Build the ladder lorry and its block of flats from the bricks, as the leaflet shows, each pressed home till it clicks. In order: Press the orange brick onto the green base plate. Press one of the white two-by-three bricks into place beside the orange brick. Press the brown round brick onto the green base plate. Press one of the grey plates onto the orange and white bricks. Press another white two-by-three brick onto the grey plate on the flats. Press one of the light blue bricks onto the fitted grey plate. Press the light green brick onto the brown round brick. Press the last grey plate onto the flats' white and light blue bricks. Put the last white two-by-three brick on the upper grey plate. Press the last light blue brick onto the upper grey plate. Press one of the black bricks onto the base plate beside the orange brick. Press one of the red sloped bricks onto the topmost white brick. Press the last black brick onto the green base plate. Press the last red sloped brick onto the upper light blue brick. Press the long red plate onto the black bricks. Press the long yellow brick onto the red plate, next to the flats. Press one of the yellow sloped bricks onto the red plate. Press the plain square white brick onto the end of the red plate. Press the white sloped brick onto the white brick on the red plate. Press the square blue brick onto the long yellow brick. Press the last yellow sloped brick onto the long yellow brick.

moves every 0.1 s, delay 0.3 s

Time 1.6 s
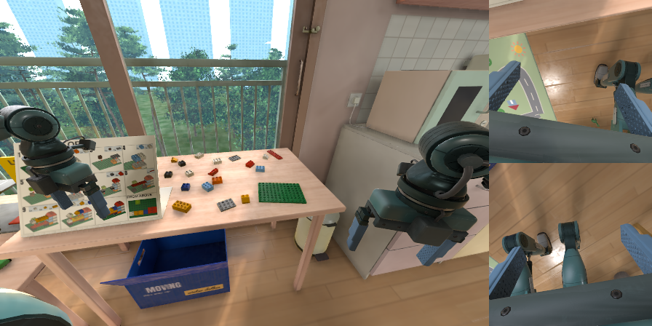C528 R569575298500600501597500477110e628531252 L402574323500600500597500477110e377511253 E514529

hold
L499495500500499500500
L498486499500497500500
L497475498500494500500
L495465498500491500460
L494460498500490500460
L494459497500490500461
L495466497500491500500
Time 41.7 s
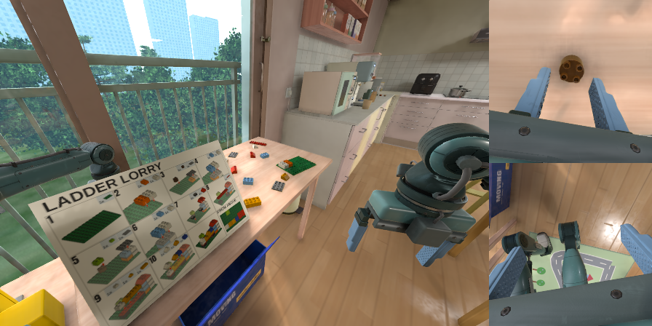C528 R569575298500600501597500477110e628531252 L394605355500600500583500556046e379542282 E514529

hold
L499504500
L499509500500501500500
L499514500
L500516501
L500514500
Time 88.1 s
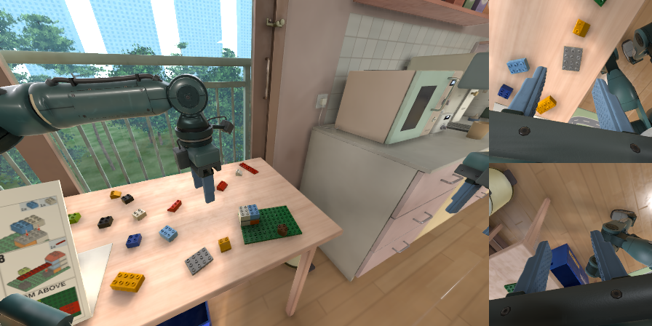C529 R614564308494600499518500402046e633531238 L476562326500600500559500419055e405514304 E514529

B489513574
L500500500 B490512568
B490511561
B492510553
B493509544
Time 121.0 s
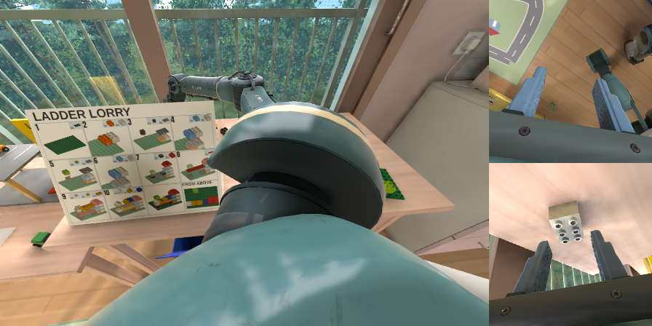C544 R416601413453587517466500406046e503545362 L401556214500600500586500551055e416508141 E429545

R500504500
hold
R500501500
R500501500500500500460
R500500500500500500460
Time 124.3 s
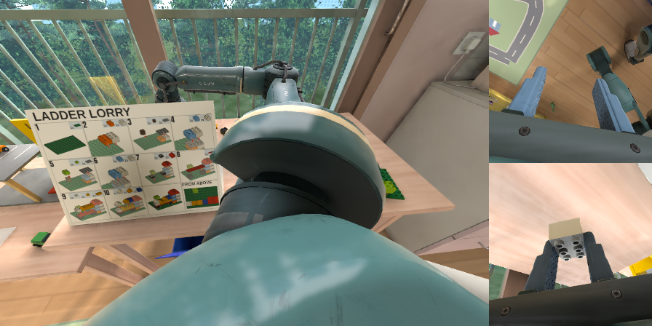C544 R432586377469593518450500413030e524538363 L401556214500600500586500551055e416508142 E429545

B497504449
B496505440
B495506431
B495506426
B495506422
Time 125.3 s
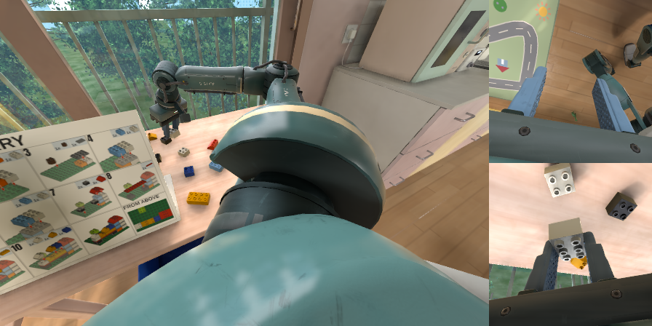C544 R432586377469593518451500413030e528538362 L401556214500600500586500551055e414508144 E429545

B497504451
B498503464
B498502477
hold
hold
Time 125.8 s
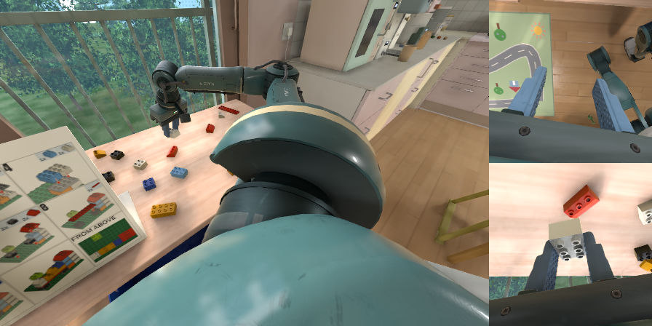C544 R432586377469593518451500413030e524538363 L401556214500600500586500551055e416508142 E429545

hold
hold
hold
R508499500500502500500
R517499500501505501500
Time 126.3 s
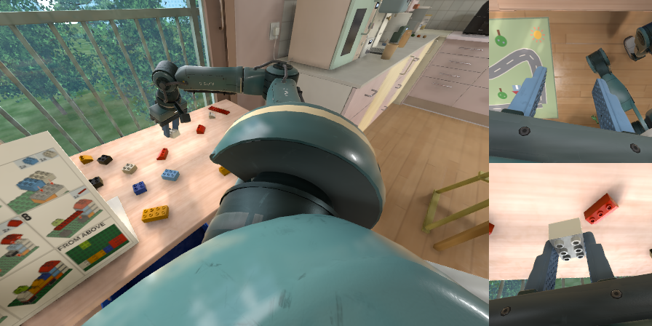C544 R432586377469593518451500413030e524538363 L401556214500600500586500551055e416508142 E429545

R528498500501507502500
R536497499501509502500
R543496500502511503500
R547497500502513503500
R549497500502513503500
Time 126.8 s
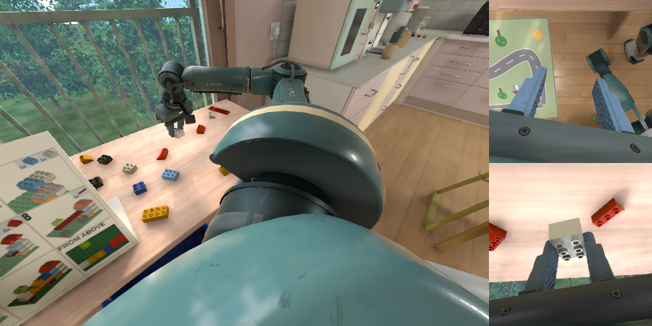C544 R440585377469593521444500417030e535537361 L401556214500600500586500551055e416508141 E429545

R550498499502513502500
R550498499503514502500e544500474
R549499500503513502500
R545500500502512502500
R541502500502511501500
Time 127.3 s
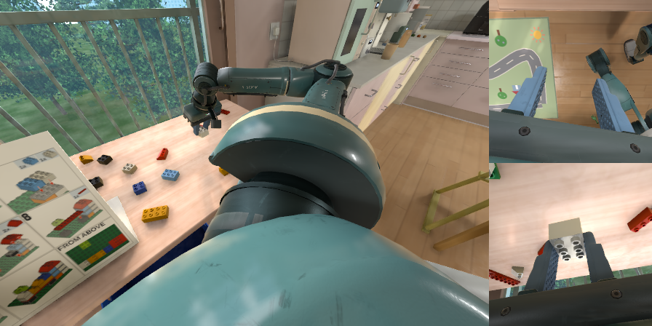C544 R463584377469590531428500430030e554535353 L401556214500600500586500551055e416508141 E429545

R532503500502509501500
R524504500502507501500
R515505500501504500500
R508506500500502500500
R503505500
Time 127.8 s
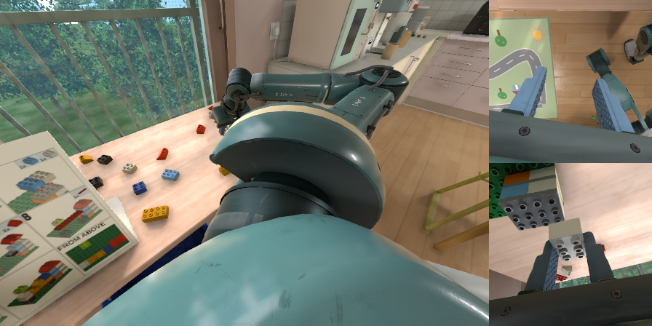C544 R485584377474587541415500447030e572534338 L401556214500600500586500551055e416508142 E429545

R501505500
R500504500
hold
R500501500
hold
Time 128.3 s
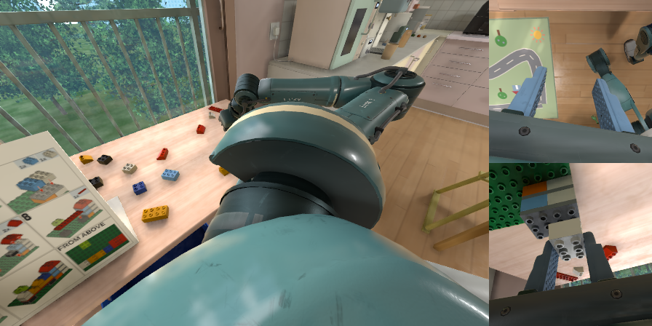C544 R489586377475587543413500450030e575534335 L401556214500600500586500551055e416508141 E429545

hold
hold
R500503499501501500500e501505500
R500506498501501501500e500504499
R500506499
R501505500
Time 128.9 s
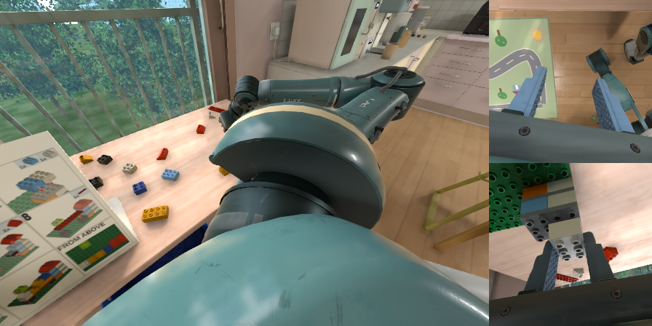C544 R489588377476587543413500450030e575535335 L401556214500600500586500551055e416508142 E429545

R500503501
R500504500
R500506500
R500509500
R500513500
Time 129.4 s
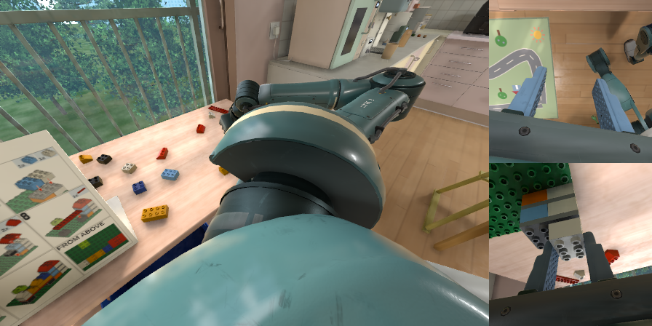C544 R489589377475586544413500451030e575534335 L401555214500600500586500551055e416508142 E429545

R500514500
hold
R500514500499500500500
hold
hold
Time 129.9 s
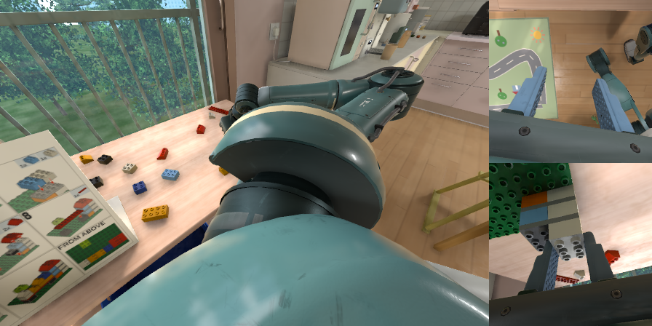C544 R489590378475586545413500451030e575534336 L401556214500600500586500551055e416508142 E429545

R500508500
R500502500500500500510
R500501500500500500508
hold
hold
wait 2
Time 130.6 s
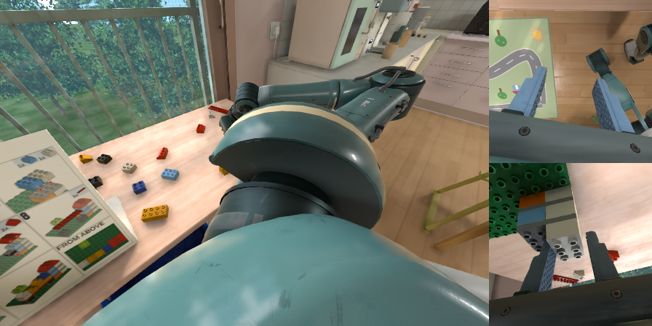C544 R489590377475586545413500451038e575534335 L401555214500600500586500551055e416508142 E429545

R500491500
R498483499
R490482494498504499500
R481487488495507497500
R471495481492511496500
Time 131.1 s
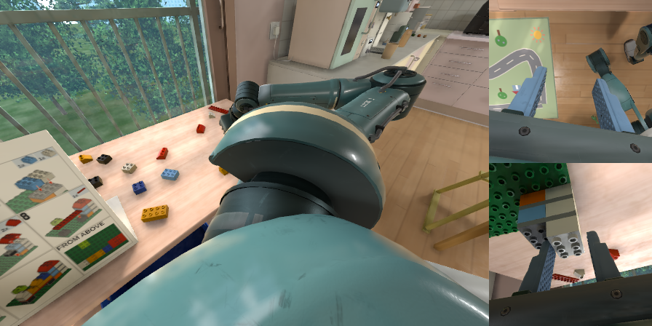C544 R489587377475586545413500451038e575533334 L401555214500600500586500551055e416507142 E429545

R466501478491513496524
R463505476490514496500
R462507476490514496500
R462507475489515497500
R462507476489515498500
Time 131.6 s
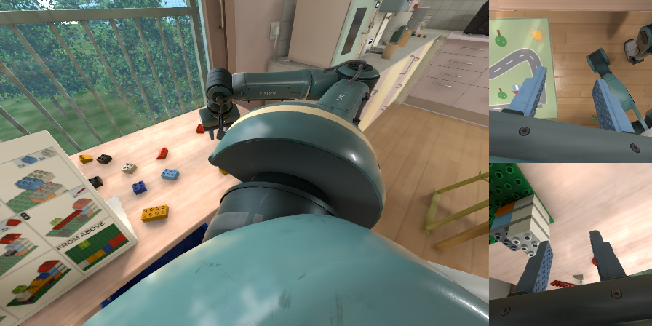C544 R477584369487592538406500466049e562534348 L401555214500600500586500551055e416507142 E429545

R463508476489515499500
R463509476490514499500e453504512
R463510476489514500500e454502508
R464511476489514500500e459503505
R467512478490513501500e464504502
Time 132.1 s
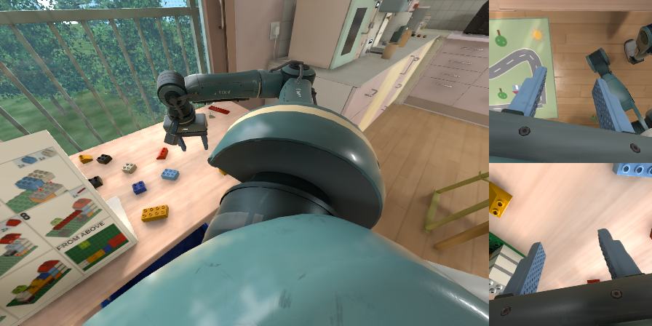C544 R455589355499598519400500494062e528538362 L401556214500600500586500551055e416508142 E429545

R471512481492511501500
R478512486494508502500
R484511490496506502500
R492509495497503501500
R496506498
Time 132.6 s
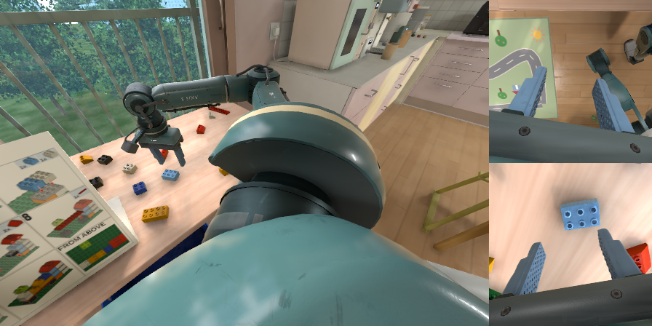C544 R440595345501600504401501514062e513540363 L401556214500600500586500551055e416508141 E429545

R499503500
hold
hold
R500504500500501500500
R500509500
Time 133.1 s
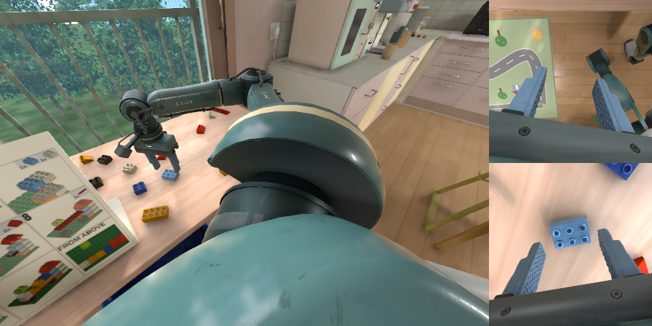C544 R437598343500600500402500518062e509542363 L401556214500600500586500551055e416508141 E429545

R500513500
R500515500
R500514500
R500511500
R500507500
R500504500
